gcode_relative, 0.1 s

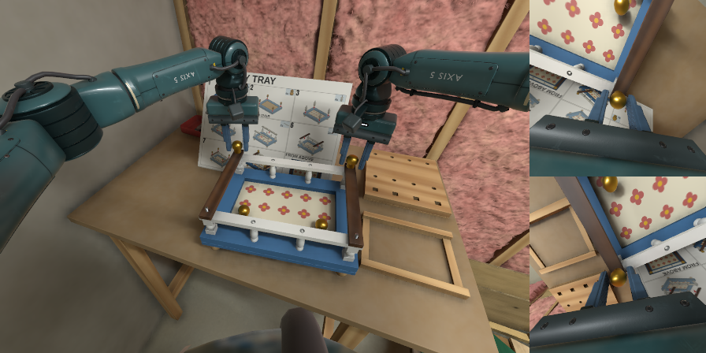R 568 -137 150, 0 0 -100, 32 95 0, 32. L 595 143 151, 1 0 -100, -9 100 0, 32. Base. Head 7 41. Camera 113 11 481, 75 10 -66, 13 -99 0

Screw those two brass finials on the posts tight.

T1 G91 G1 X0.0 Y0.0 Z0.0 A0.1 B-0.2 C8.7 S40.6
T2 G91 G1 X0.0 Y-0.1 Z-0.4 A-0.2 B-0.1 C12.8 S32.3
